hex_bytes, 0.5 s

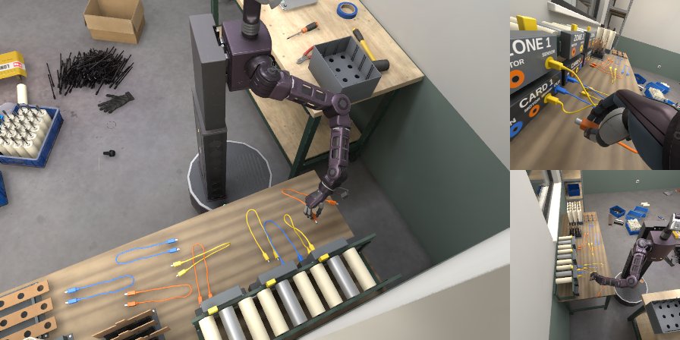R 346 1364 558, 13 91 -40, -95 -1 -32, 10, tips 13 29 104, 19 51 105, 5 51 105, -9 36 47, -18 35 43. Base. Camera 2232, 7 87 49, 100 -8 0

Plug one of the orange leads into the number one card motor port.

A5F89BBD5837813769FFF800800800800800800800800800800800800800800800800800800
